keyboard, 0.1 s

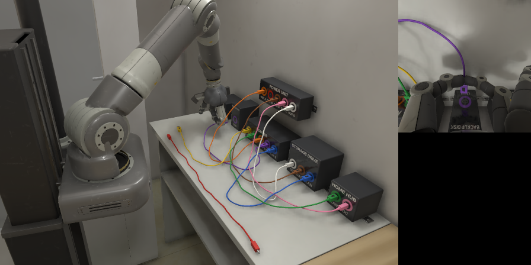R 81 605 1219, 13 99 4, -36 1 93, 0, tips 0 -12 158, 30 124 157, 0 7 161, -30 127 155. Camera 648, 0 47 88, 100 0 0

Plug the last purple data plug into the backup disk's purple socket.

> d7 w4 k2 q1 l1
